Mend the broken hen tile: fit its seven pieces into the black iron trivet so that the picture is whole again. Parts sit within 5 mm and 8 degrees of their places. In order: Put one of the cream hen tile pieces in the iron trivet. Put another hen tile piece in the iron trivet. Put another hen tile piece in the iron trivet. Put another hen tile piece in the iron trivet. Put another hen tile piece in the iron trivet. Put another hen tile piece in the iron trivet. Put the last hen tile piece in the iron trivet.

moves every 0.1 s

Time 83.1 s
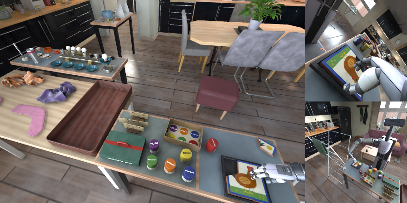C545 R614654292486599504405486529049t513508604i520570605m506570606r492534555e606566242

R497486501496500488500e494471500
R498490500498500492500
hold
hold
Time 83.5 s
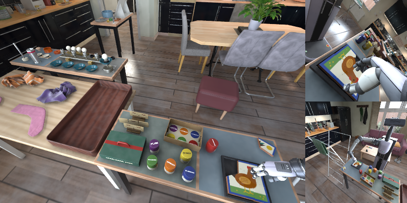C545 R614650292500600500404500530049t513508604i520570605m506570606r492534555e605559242

hold
hold
R503499504499507500500t500496500i500504500m500504500
R508499510499515500500t500491500i500509500m500509500
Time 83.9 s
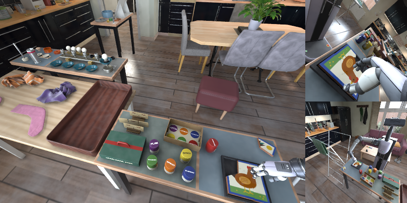C545 R614650292500600500405500531050t513508605i520570605m506571606r492534555e605559242

R514499517500525500500
R519499522500533500500
R522499525500539500500
R524499526500542500500
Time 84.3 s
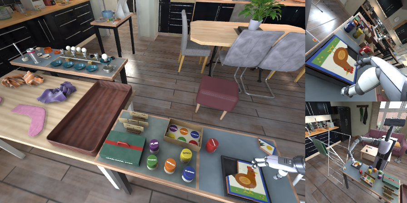C545 R620650299500600499421500561066t513500605i520578605m506579606r492534555e605560242

R524499527500543499500
R525499528501543499500
R525499529501543499500
R525500528501543500500
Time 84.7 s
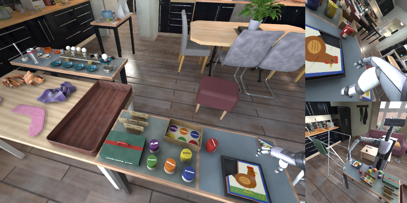C545 R629650308500600500460500592067t513499605i520579605m506579606r492534555e605560243

R525500528500544500500
R525500528500544500500
R525501528500544499500
R524502528500543499500
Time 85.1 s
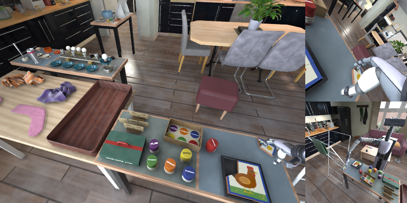C545 R637650318499600499511501599067t513499605i520579605m506579606r492534555e601559250

R524505528500543499500
R524507527500543499500
R522510524500539499500
R518512522501534499500
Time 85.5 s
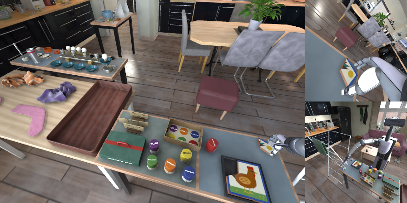C545 R645653325499600499552501585067t513499605i520579605m506579606r492534555e592564266

R510514517501523499500
R505515511501513499500
R501511505
hold
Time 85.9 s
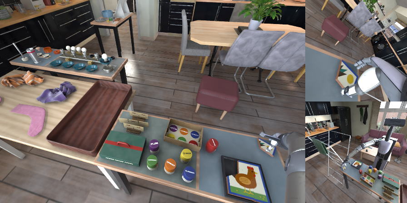C545 R650657331499600500573500569067t513499605i520579605m506579606r492534555e585574273

R499500500500501500500
hold
hold
hold
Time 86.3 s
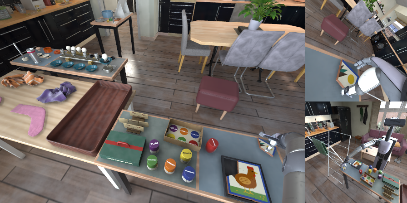C545 R650658331499600500573500568067t513499605i520579605m506579606r492534555e585575274

R499504499500500499500
R499509499
R498512499
R499510499
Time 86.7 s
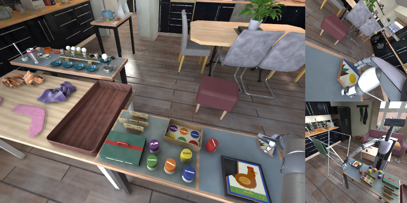C545 R650660331500600500573500568067t513499604i520579605m506579606r492534555e585577274

R499506499
hold
hold
hold
Rt500504500i500496500m500496500
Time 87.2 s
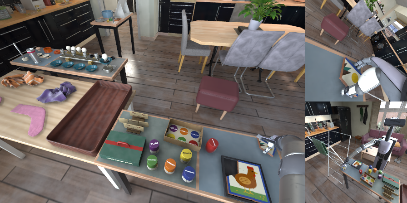C545 R650663331500600500573500568067t513499605i520579605m506579606r492534555e585579274

R499500500t500512500i500488500m500488500
Rt500512500
Rt500504500i499499500m500499500
Rt500507500i499500500m499499499r500500498
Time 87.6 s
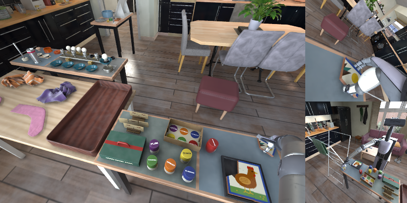C545 R650663331500600500573500568053t513506605i520571606m506572606r492534555e585580274

Rt501513499i499497500m499497499
Rt501513499i500494500m500494499r500500497
R499497500t500514499i500491500m500491499
R498493499m500490499r500500498
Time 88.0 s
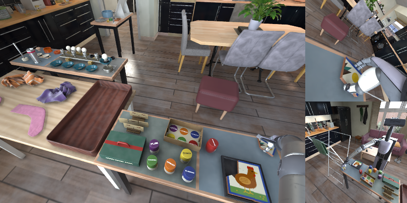C545 R650663331500600500573500568050t513509605i520571606m505572605r492534552e585580274

R497487498500498500500i499491499r500500498
R492480496500492500500t500515498r500500498
R484476492500484500500i499493499m500492498r500500498
R473477488500473500500
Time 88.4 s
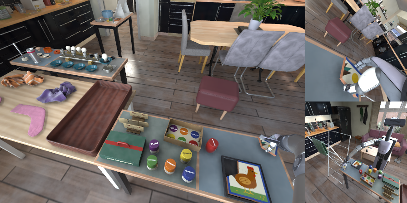C545 R648658330500600500568500573050t512508605i520570605m505571605r492534550e587571272

R463480486500465500500m500493499r500501498
R457484486500460500500
R455487486500458500500
R455491485500457501500t501515499r500501498
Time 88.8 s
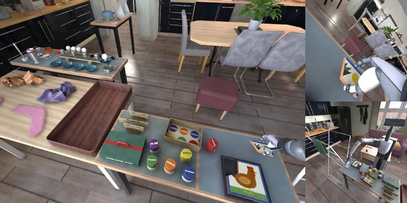C545 R635653325500600500532500595050t512508604i520570605m505571605r492535549e597559258

R455494483500457501500
R456497482500458501500
R456499481500458500500
R457499482500458500500
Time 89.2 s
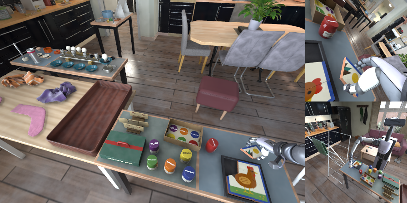C545 R621652320500600500483500599050t512508605i520570605m505571605r492535547e602558248

R457499482500458500500
R457499482500458501500
R456500482500459501500
R456500482500459501500e497499507
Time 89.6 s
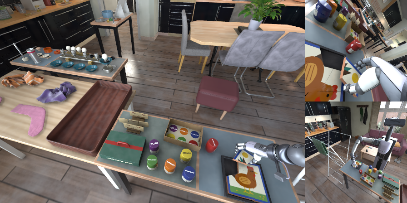C545 R604652313500600500434500575050t512508605i520570605m505571605r492535547e603559246

R457500483500459500500e495498511
R460500485499462500500
R465501487499467500500
R474503489499476500500
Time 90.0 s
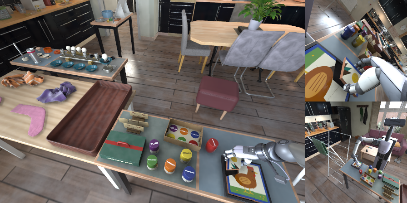C545 R593652309500600500410500544050t512508605i520570605m505571605r492535547e602558249

R482504492500484500500
R490503495500491500500
hold
hold
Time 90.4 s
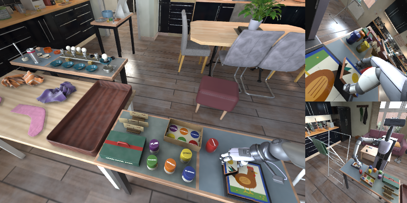C545 R589653307500600500405500530050t512508605i520570605m505571605r492535547e601558251

hold
R499500500
R499501500
R498503500
R498505500
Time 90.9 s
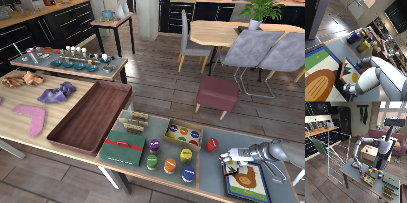C545 R588654307500600500405500530050t512508605i520570605m505571605r492535547e601559251

R499505500
R499505500
R499505500
R499505499
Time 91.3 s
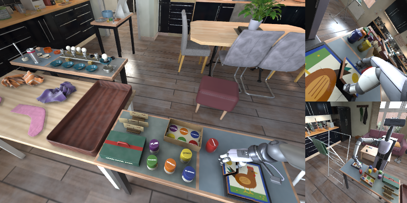C545 R588656307500600500405500530050t512508605i520570605m505571605r492535547e601560252

R499504500
hold
R499500500
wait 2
Rt501508500i500496500m500496500
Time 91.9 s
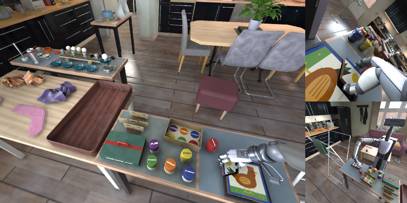C545 R588657307500600500405500530050t512508605i520570605m505571605r492535547e601561252

R499500499t501500500i500499500m500499500
Rt500499500i500502500m500502500
Rt500498500i500503500m500503500
R498498500499500496500t500498500i500504500m500504500
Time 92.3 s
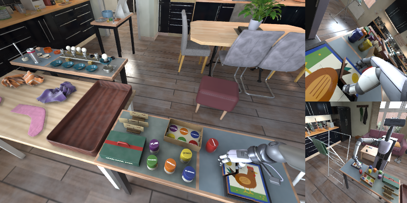C545 R589658307500600500405500530055t513506605i520572605m505573605r492535547e601561252

R498496500498500492500
R497494499497500490500m500501500r500499502
R498495497497500491500r500499504
R502497497r500499506
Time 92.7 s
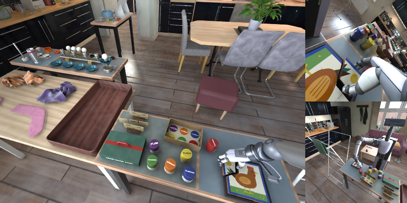C545 R588656306510599497405511530058t513504605i520574605m505575605r492534549e599557254

R505499497
R508499497500500499500r500499504
R508499497r500500503
R506499498
